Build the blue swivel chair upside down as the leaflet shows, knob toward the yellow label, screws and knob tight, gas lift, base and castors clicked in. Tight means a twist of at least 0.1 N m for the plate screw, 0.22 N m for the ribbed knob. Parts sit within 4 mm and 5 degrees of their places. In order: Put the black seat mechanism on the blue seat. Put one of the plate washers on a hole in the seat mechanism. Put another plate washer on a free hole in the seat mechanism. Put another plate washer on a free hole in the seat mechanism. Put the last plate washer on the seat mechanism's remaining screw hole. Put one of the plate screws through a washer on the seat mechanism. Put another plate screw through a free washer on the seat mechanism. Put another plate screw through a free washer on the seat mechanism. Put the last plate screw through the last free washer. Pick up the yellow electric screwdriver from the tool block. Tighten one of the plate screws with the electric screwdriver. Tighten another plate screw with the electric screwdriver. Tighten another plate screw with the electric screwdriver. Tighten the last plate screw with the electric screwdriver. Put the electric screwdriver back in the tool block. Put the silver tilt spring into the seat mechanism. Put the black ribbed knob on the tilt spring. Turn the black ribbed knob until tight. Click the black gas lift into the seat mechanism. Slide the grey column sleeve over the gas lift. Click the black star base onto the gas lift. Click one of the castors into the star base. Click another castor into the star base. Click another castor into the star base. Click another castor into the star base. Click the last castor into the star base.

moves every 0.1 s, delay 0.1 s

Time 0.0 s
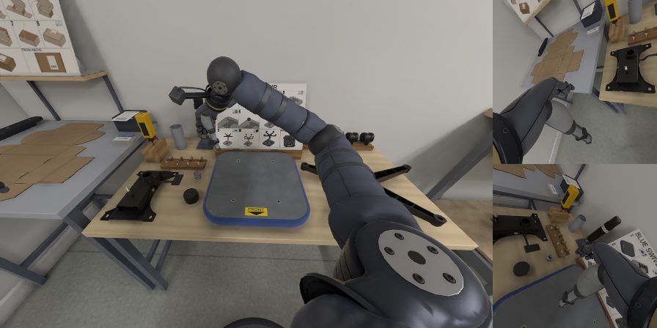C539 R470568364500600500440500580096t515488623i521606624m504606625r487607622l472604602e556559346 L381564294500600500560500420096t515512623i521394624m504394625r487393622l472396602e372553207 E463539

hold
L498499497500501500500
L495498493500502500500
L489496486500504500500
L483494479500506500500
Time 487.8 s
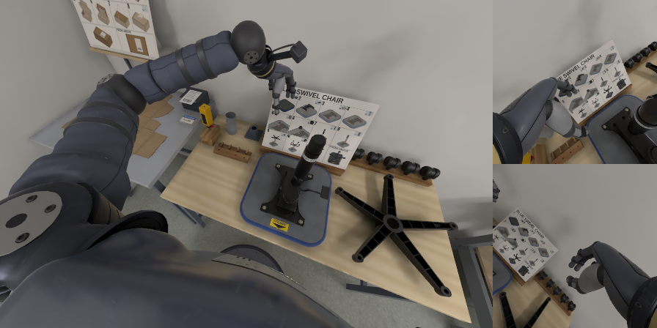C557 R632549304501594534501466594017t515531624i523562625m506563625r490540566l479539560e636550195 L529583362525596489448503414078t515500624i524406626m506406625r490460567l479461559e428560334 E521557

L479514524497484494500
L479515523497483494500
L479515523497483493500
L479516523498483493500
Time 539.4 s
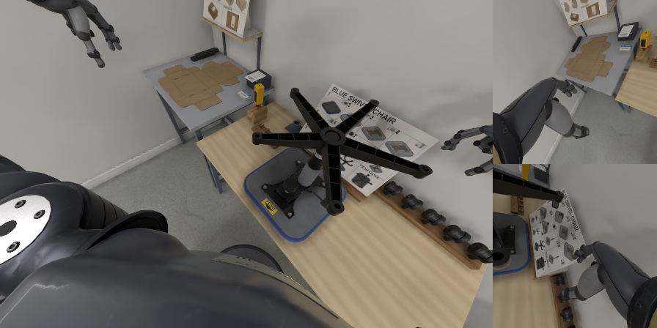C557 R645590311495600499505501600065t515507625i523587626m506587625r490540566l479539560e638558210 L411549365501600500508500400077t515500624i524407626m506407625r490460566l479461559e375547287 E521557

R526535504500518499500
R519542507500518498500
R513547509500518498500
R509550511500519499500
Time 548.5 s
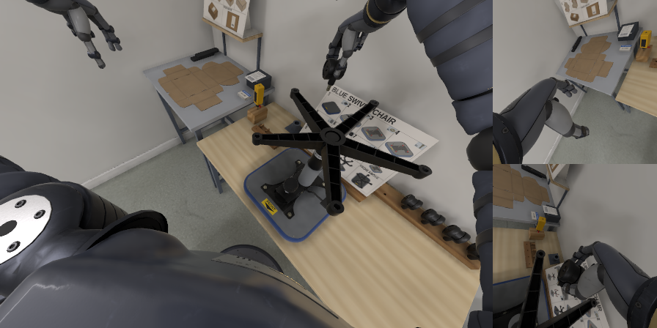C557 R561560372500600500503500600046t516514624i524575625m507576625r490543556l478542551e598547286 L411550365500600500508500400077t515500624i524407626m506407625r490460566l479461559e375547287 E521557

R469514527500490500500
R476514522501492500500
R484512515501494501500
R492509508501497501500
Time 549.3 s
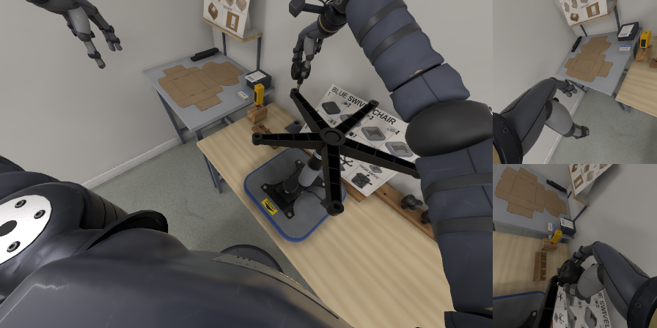C557 R545568386500600500486500599046t516514624i524575625m507576625r490543556l478542551e580548294 L411550365500600500508500400077t515500624i524407626m506407625r490460566l479461559e375547287 E521557

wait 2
R499500501
R497501502501500500500
R496502502
R496503502501500499500
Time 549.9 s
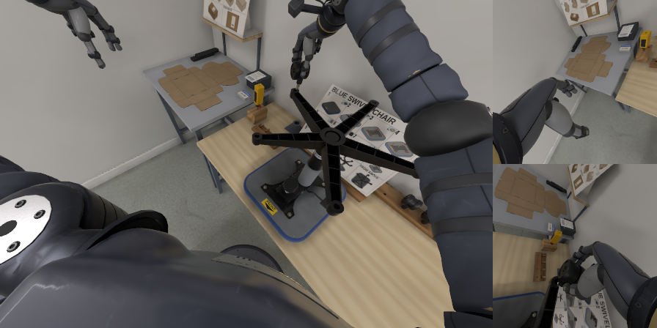C557 R544569387500600500486500599046t516514624i524575625m507576625r490543556l478542551e580548294 L411550365501600500508500400077t515500624i524407626m506407625r490460566l479461559e375547287 E521557

R497504501
R499506500
R500506499
R501504499
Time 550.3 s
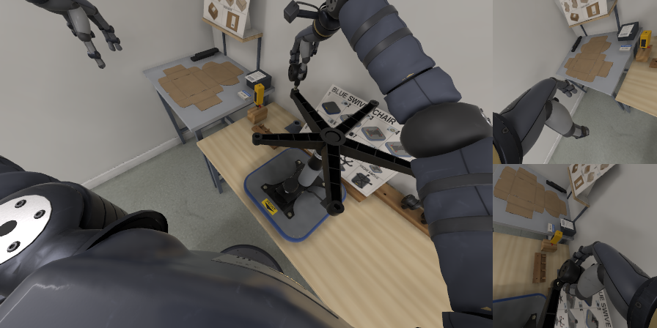C557 R543571387501600501486499599046t516514624i524575625m507576625r490543556l478542551e579549295 L411550365501600500508500400077t515500624i524407626m506407625r490460566l479461559e375547287 E521557

R501502500
R500501500
hold
hold
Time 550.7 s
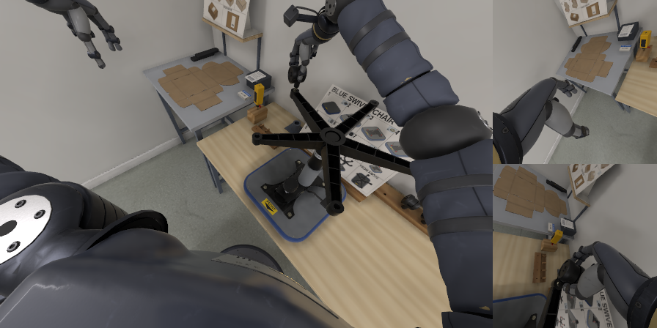C557 R543572387501600501486499599046t516514624i524575625m507576625r490543556l478542551e580550294 L411550365501600500508500400077t515500624i524407626m506407625r490460566l479461559e375547287 E521557

hold
R501504500
R501508500e504501499
R500510500e504502498
R500509500e502505499
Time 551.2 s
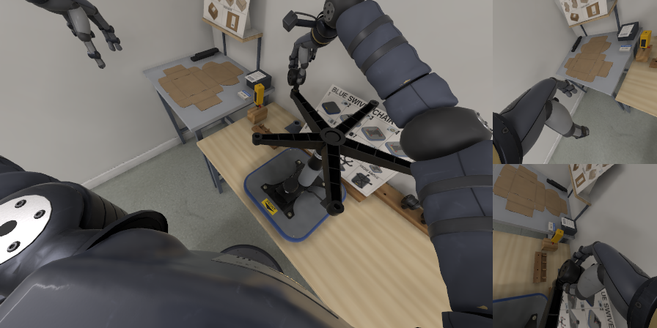C557 R543575387501600501486499599046t516514624i524575625m507576625r490543556l478542551e580551294 L411550365501600500508500400077t515500624i524407626m506407625r490460566l479461559e375547287 E521557

R500510499
R500514499
R500517500
R501519500t504547483
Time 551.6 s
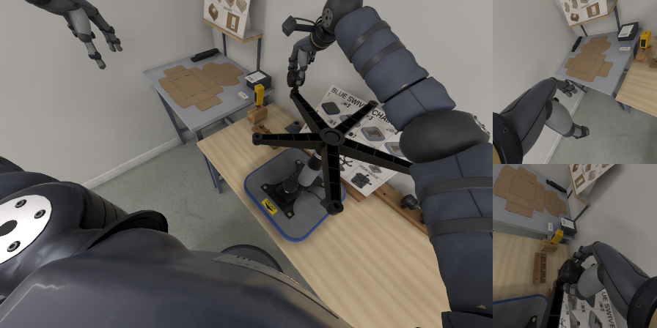C557 R543576388501600503486497599046t516515624i524576625m507576625r490543556l478542551e581552295 L411550365501600500508500400077t515500624i524407626m506407625r490460566l479461559e375547287 E521557

R501519500
hold
hold
R501514500
R501508500
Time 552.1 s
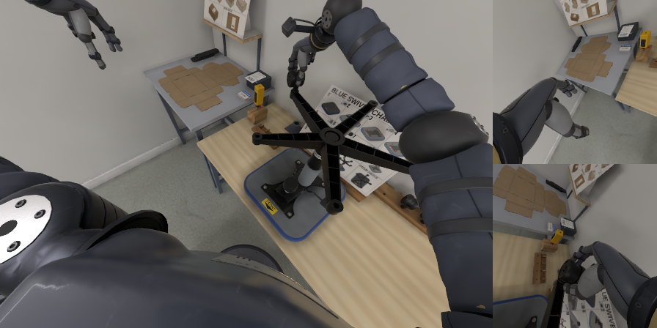C557 R543576388501600503486497599046t515515624i524576625m507577625r490543556l478542551e581552295 L411550365501600500508500400077t515500624i524407626m506407625r490460566l479461559e375547288 E521557

R501503501
R501498500
R501496500
R501494500
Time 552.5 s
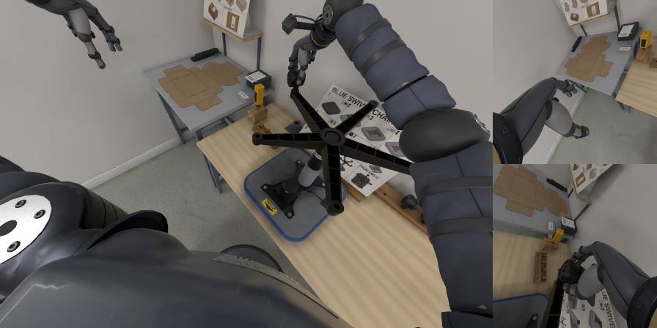C557 R543576387501600501486499599046t515515624i524575625m507576625r490543556l478542551e580551294 L411550365501600500508500400077t515500624i524407626m506407625r490460566l479461559e375547287 E521557

hold
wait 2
R500497500t501526495i498487498m499487497
R500499500t499500500i500499500m500499500
Rt500499500i500501500m500502500
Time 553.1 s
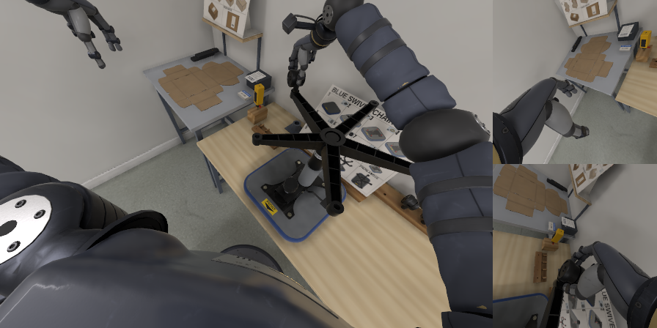C557 R543576387501600501486499599047t516514625i524576626m507576626r490543556l478542551e580551294 L411550365501600500508500400077t515500624i524407626m506407625r490460566l479461559e375547287 E521557

Rt500498500i500503500m500503500
R500500499t500498500i500504500m500504500
Rt500493499i500507500m500507500r500499502l500499501
Rt500492499i500510500m500510500r500497503l501497503
Rt500495500i500507500m500506500r500498506l500499504
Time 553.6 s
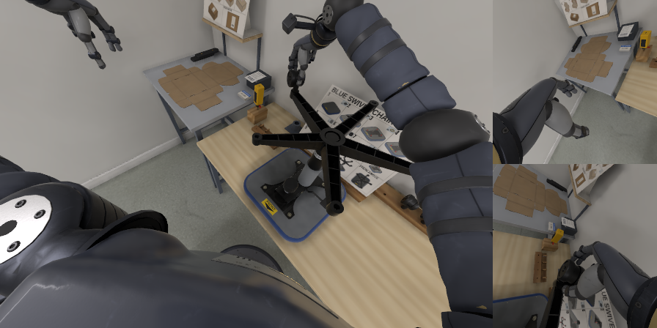C557 R543575387501600501486499599057t516509624i524581626m507582626r490542556l478542551e580551294 L411550365501600500508500400077t515500624i524407626m506407625r490460566l479461559e375547287 E521557

Rt500499501r500499504l501499503
Rt500502501l501499505
Rt500502500r500500502
Rr500500502l500500504
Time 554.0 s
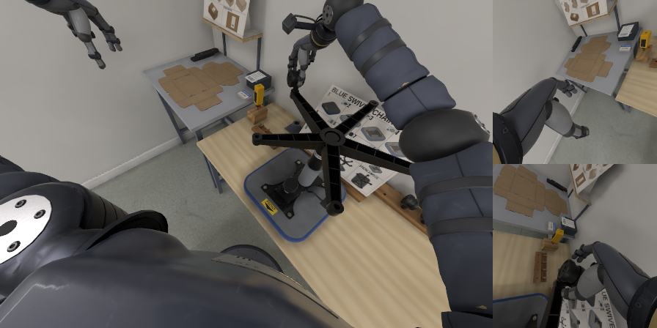C557 R543576387501600501486499599068t515505625i524588626m507588626r490540562l479539556e580551294 L411550365501600500508500400077t515500624i524407626m506407625r490460566l479461559e375547287 E521557

R500499500r500500502l500500502
R500496500r500500502
R500491500r500500502
R501483500r500500502
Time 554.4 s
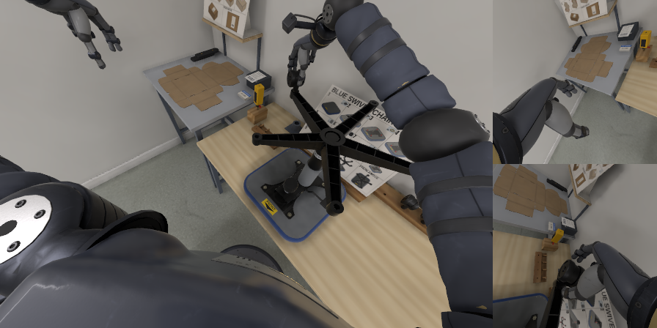C557 R543575387501600501486499599067t516506624i524588626m507588626r490540564l478539559e580551294 L411550365501600500508500400077t515500624i524407626m506407625r490460566l479461559e375547287 E521557

R502477499i499500500
R505473495500502500500
R510472491500504500500
R518473484500506500500
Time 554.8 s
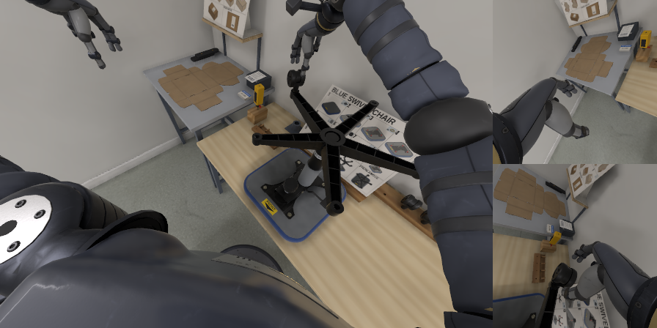C557 R544566387501600501487499599067t516506624i524588626m507588626r490540566l479539559e579546294 L411550365501600500508500400077t515500624i524407626m506407625r490460566l479461559e375547287 E521557

R525477478500509500500
R533482472500512500500e534494486
R538485467499513500500
R540490466499512500500
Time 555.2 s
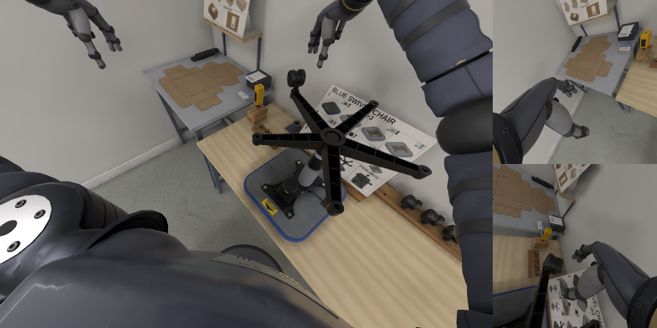C557 R554556378501600502500498600067t516506624i523588626m507588626r490540566l479539559e590543290 L411550365501600500508500400077t515500624i524407626m506407625r490460566l479461559e375547287 E521557

R541496466499511500500
R542502467499510500500
R543505468499509501500
R544508468499508501500
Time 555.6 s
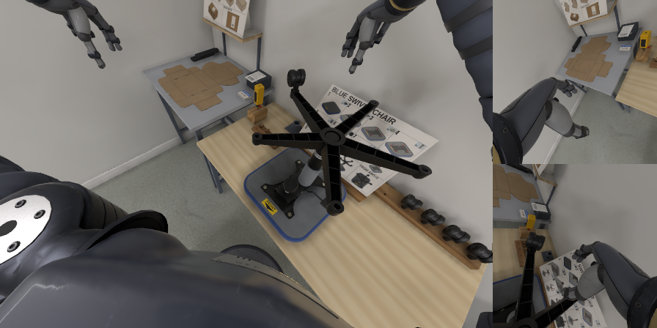C557 R571553364501600502517498599067t516506624i523588626m507588626r490540566l479539559e606545281 L411550365501600500508500400077t515500624i524407626m506407625r490460566l479461559e375547287 E521557

R544509467499508500500e533509467
R543511468499508500500
R543512469499507500500
R543515471499507500500
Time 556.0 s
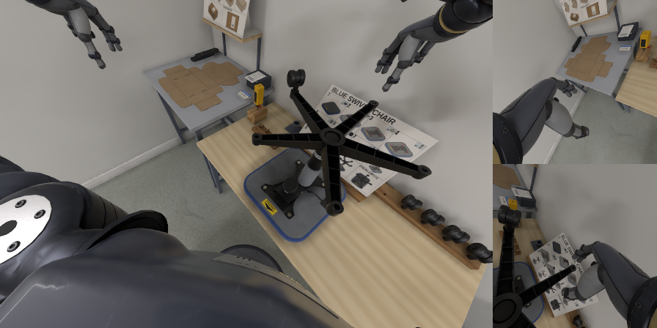C557 R590557350501600501529499596067t516506624i523588626m507588626r490540566l479539559e621550267 L411550365501600500508500400077t515500624i524407626m506407625r490460566l479461559e374547287 E521557

R543518473499508500500
R542521475499509500500
R542523476500508500500
R542524476500508500500e515507462
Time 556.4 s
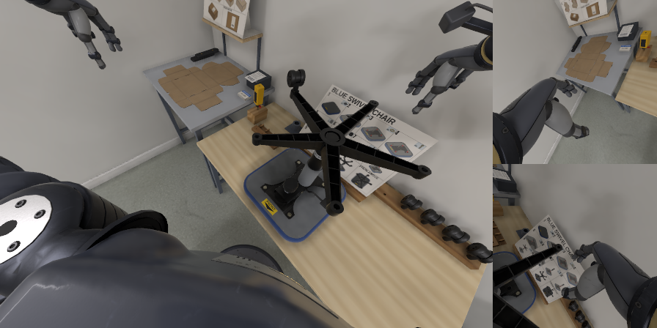C557 R609565338501600500540499591067t516506624i523588626m507588626r490540566l479539559e630556252 L411550365501600500508500400077t515500624i524407626m506407625r490460566l479461559e374547287 E521557

R542525476499508500500
R542525476500508500500
R542525476500509500500
R541526477500509500500
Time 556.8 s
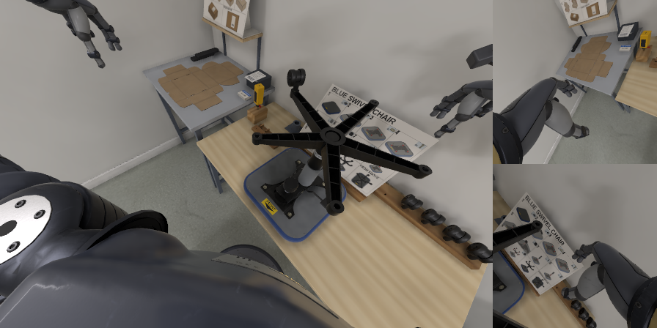C557 R628575328501600500551499586067t516506624i523588626m507588626r490540566l479539559e636559235 L411549365501600500508500400077t515500624i524407626m506407625r490460566l479461559e375547287 E521557

R540528479500508500500
R536532482500507500500
R532537485500507500500
R528542489500506500500
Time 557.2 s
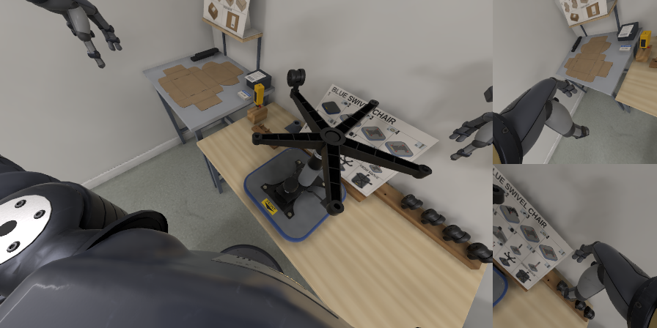C557 R645588319500600500561500579067t516506624i523588626m507588626r490540566l479539559e638561221 L411549365501600500508500400077t515500624i524407626m506407625r490460566l479461559e375547287 E521557

R525546493500505500500
R523548494500505500500
R522549495500505500500e499506497
R521549495500505500500e498509498
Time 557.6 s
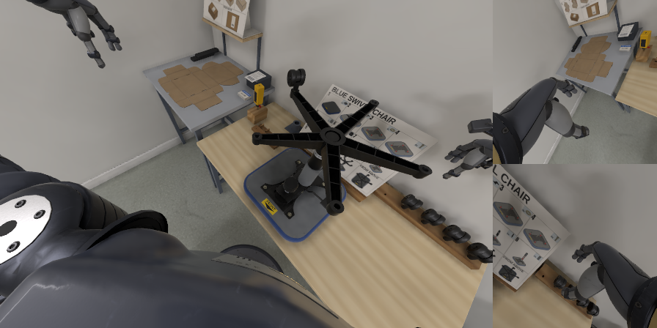C557 R656607315500600500568500574067t516506624i523588626m507588626r490540566l479539559e637565216 L411549365501600500508500400077t515500624i524407626m506407625r490460566l479461559e375547287 E521557

R522549495500505499500e497513502
R521550495500505500500e497514505
R521549496501505500500
R520549496501505499500
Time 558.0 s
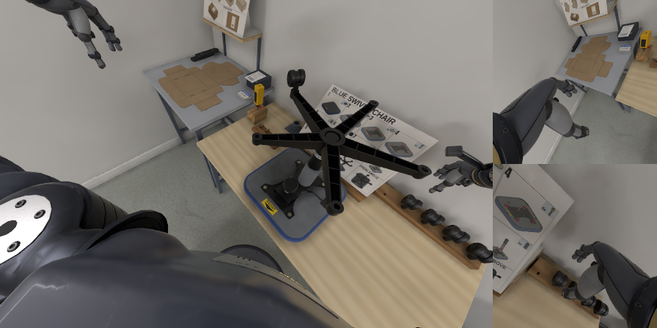C557 R666629313500600500573501569067t516506624i523588626m507588626r490540566l479539559e636570217 L411550365501600500508500400077t515500624i524407626m506407625r490460566l479461559e375547287 E521557

R519546496500505499500
R515540497500504500500
R511532498
R506521498500501499500
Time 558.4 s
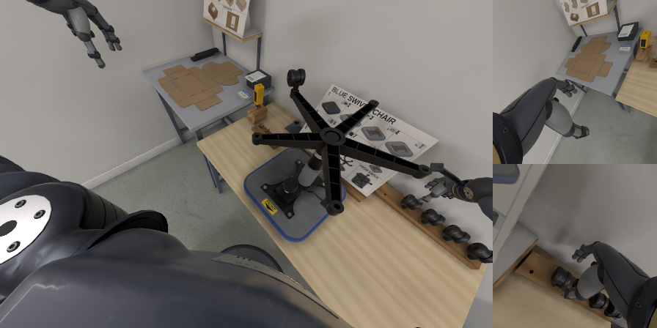C557 R674649311499600500577501563067t516506624i523588626m507588626r490540566l479539559e634577221 L411549365501600500508500400077t515500624i524407626m506407625r490460566l479461559e375547287 E521557

R503512499500501499500
R501506500
R500502500
hold
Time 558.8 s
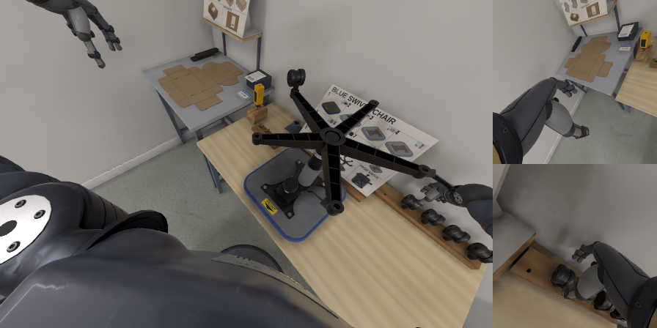C557 R676655311500600500578500563067t516506624i523588626m507588626r490540566l479539559e633580223 L411549365501600500508500400077t515500624i524407626m506407625r490460566l479461559e375547287 E521557

hold
hold
R500503500
R499507500
R499512501
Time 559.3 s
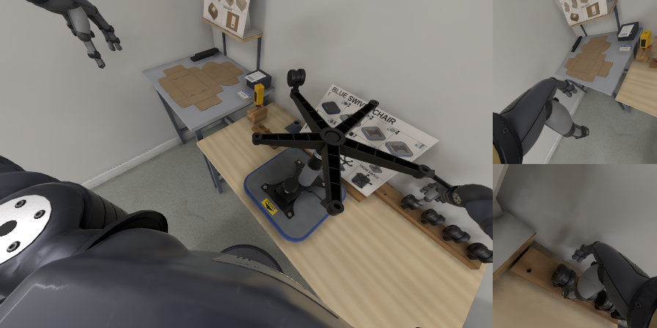C557 R675656311500600500578500563067t516506624i523588626m507588626r490540566l479539559e632581223 L411549365501600500508500400077t515500624i524407626m506407625r490460566l479461559e375547287 E521557

R500516501500501500500
R500517500
R500515500
R500511500
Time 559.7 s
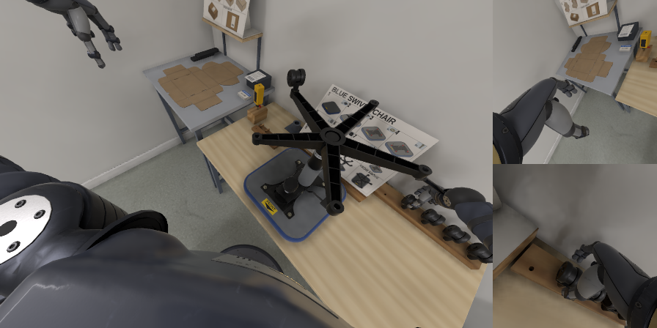C557 R675663311500600500579500562067t516506624i523588626m507588626r490540566l479539559e631584225 L411550365501600500508500400077t515500624i524407626m506407625r490460566l479461559e375547287 E521557

R500507499
hold
hold
hold
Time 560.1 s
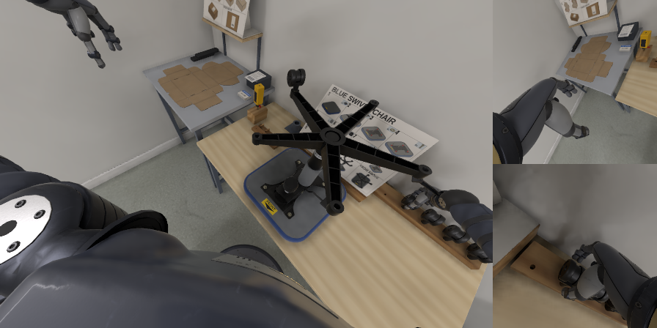C557 R675665311500600500579500562067t516506624i523588626m507588626r490540566l479539559e630585226 L411550365501600500508500400077t515500624i524407626m506407625r490460566l479461559e375547287 E521557

Rt499505500i500496500m499495500
hold
Rt500505500i500496500m500495500
Rt500504500i500496500m500495500
Rt500504500i500496500m500494500
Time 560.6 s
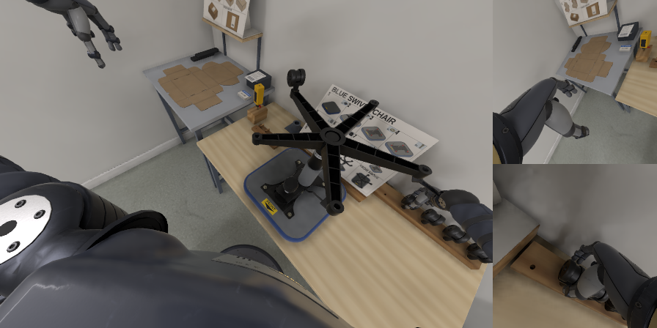C557 R675665311500600500579500562057t515511624i523583626m506582626r490540566l479539559e630585226 L411550365501600500508500400077t515500624i524407626m506407625r490460566l479461559e375547287 E521557

Rt500504500i500496500m500494500
Rt500499500i500495500m500494500
Ri500495500m500499500
Ri500495500m500500499
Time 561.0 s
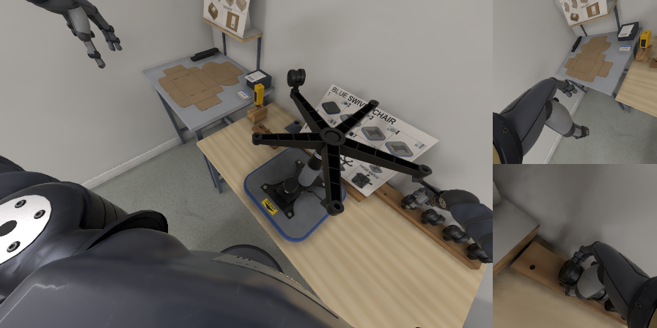C557 R675665311500600500579500562051t515512625i523578626m506577626r490540566l479539559e630585226 L411550365501600500508500400077t515500624i524407626m506407625r490460566l479461559e375547287 E521557

Rt501509499i500496499m500495498
Rt502529495i499488498m500486496r500500497l500501498
Rt504544487i498480495m499478493l501500497
Rt504548484i498476494m499476492r500500497l501501497
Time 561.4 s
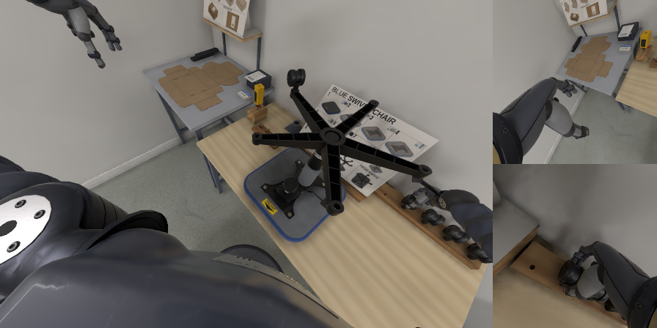C557 R675665311500600500579500562047t515514624i523576625m507576625r490540564l478539558e630585226 L411550365501600500508500400077t515500624i524407626m506407625r490460566l479461559e375547287 E521557

Rt505548483i498475493m499474491r500500497l501501498
Rm499474490r500500497l501500498
Rr500500497l500500498
Rr500500497l500500498
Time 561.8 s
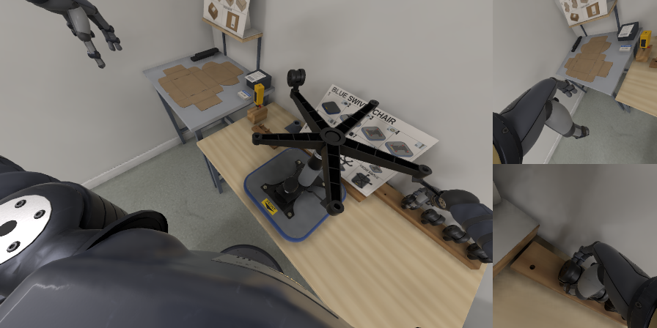C557 R675665311500600500579500562046t515515624i523576625m506576626r490540561l479540555e630585226 L411550365501600500508500400077t515500624i524407626m506407625r490460566l479461559e375547287 E521557

R500499500
R500496500r500501497l500501498
R500491500
R500485500
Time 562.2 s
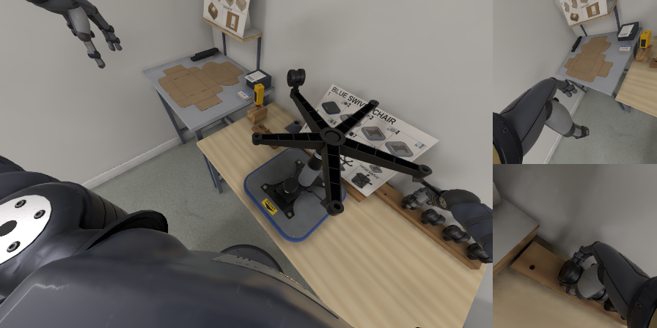C557 R675664311500600500579500562046t515515624i523576625m506576626r490541558l479541553e630585226 L411549365500600500508500400077t515500624i524407626m506407625r490460566l479461559e374547287 E521557

R499479501500499500500r500501499l500501499
R499472501500497500500
R497466502500493501500e508481490
R496460504500490501500r499501499l500500499e509478491
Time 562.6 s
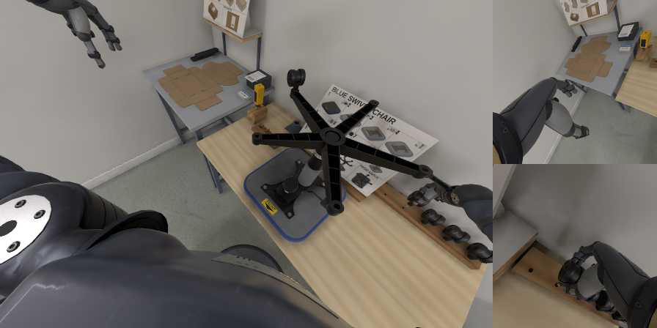C557 R675654311500600500576500564046t515515624i523576625m506576626r490542557l478542551e632581223 L411550365500600500508500400077t515500624i524407626m506407625r490460566l479461559e375547287 E521557

R494455506500487500500
R493451507500484500500
R493448507500482500500
R492448507500481500500
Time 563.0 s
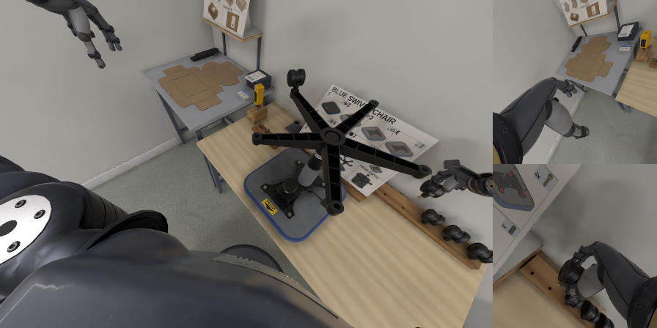C557 R672635314500600500561500579046t515515624i523576625m506576626r490542556l478542551e635572219 L411550365500600500508500400077t515500624i524407626m506407625r490460566l479461559e375547287 E521557

R492448508500481501500
R492448508500482501500
R492448508500482500500
R491450509500482500500
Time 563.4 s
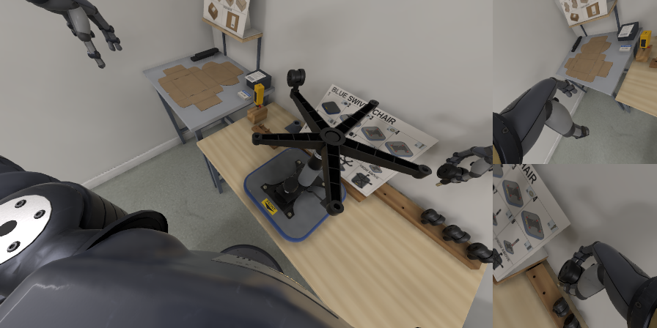C557 R669612317500600500537500593046t515515624i523576625m506576626r490542556l478542551e637566218 L411550365500600500508500400077t515500624i524407626m506407625r490460566l479461559e375547287 E521557

R488452512500484500500
R484455516500487500500e500488518
R479460521500490501500
R474464525500493500500
